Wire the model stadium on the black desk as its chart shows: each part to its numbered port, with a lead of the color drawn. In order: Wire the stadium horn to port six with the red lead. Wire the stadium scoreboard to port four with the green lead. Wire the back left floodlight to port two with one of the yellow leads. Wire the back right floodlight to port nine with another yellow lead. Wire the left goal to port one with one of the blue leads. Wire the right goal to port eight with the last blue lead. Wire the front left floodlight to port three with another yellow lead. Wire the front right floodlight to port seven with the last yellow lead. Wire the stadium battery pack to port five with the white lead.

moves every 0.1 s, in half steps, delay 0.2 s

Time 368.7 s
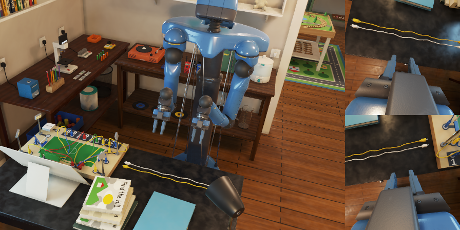C533 R505791633485585449404500528035e521797719 L560790617484584448404499528035e614796685

hold
hold
hold
hold
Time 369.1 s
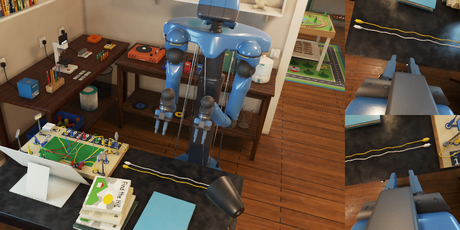C533 R506791633485585449404500528035e522797719 L561790617484584448404500528035e615796685

hold
hold
hold
R493502496503496503500 L506502492501506496500
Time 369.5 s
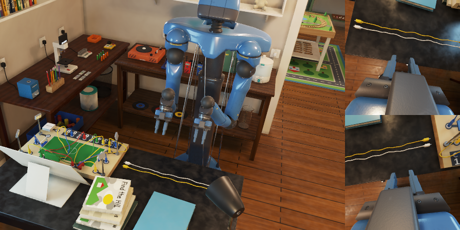C533 R506791633485585449404500528035e522797719 L561790617484584448404499528035e615796685

R485506490507488509500 L517506480501512489500
R472510483513480517500 L529510465503520480500
R462514476518474526500 L540514451502530472500
R454516472521470529500 L547516445500534465500
